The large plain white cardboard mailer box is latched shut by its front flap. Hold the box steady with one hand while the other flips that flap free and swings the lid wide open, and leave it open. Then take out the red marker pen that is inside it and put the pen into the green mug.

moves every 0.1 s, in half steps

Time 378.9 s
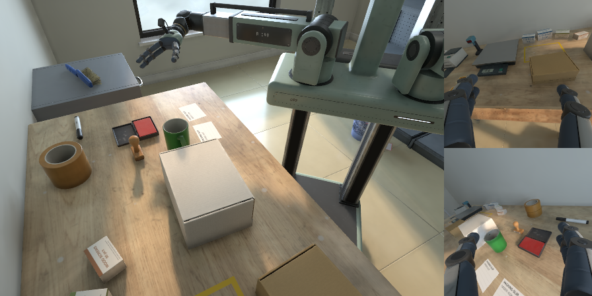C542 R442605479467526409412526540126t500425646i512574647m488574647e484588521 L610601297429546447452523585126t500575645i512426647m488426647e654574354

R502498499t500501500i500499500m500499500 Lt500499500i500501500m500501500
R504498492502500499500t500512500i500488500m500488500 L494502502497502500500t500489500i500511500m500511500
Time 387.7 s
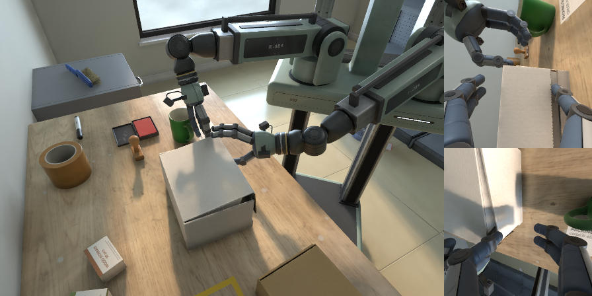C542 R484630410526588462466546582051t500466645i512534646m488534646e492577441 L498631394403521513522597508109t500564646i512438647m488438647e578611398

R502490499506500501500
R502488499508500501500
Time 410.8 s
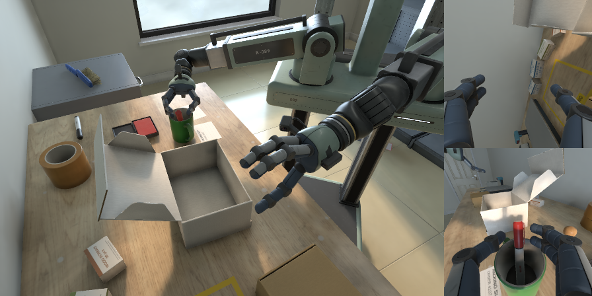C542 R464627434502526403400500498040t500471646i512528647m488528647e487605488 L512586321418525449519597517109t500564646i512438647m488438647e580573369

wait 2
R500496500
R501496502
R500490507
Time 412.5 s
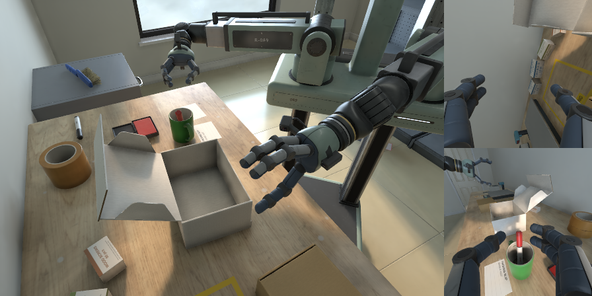C542 R464608449502526403400500498040t500471646i512528647m488528647e486590500 L512586321418525449519597517109t500564646i512438647m488438647e580573369

hold
hold
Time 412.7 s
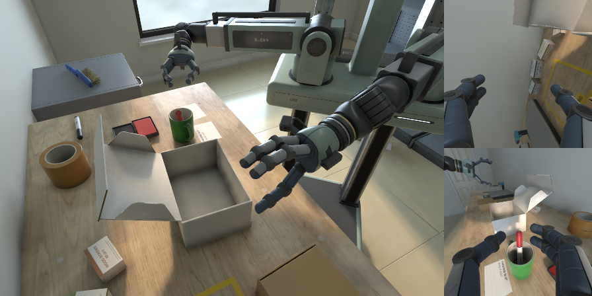C542 R464608449502526403400500498040t500471646i512528647m488528647e486590500 L512586321418525449519597517109t500564646i512438647m488438647e580573369

hold
hold
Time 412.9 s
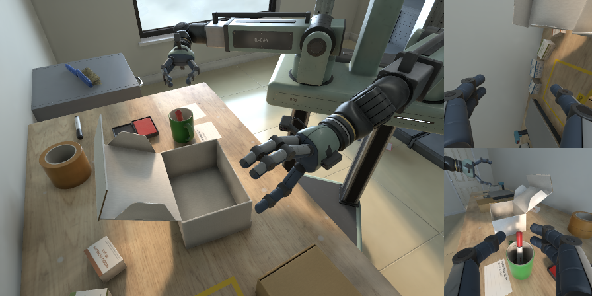C542 R464608449502526403400500498040t500471646i512528647m488528647e486590500 L512586321418525449519597517109t500564646i512438647m488438647e580573369

hold
hold
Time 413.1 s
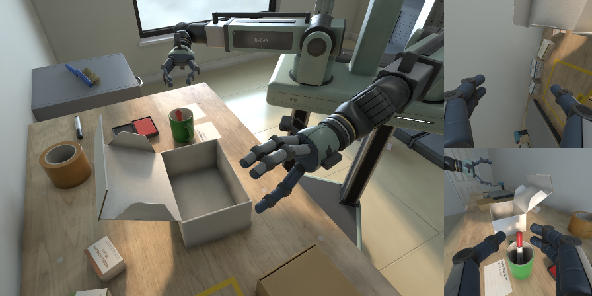C542 R464608449502526403400500498040t500471646i512528647m488528647e486590500 L512586321418525449519597517109t500564646i512438647m488438647e580573369

done
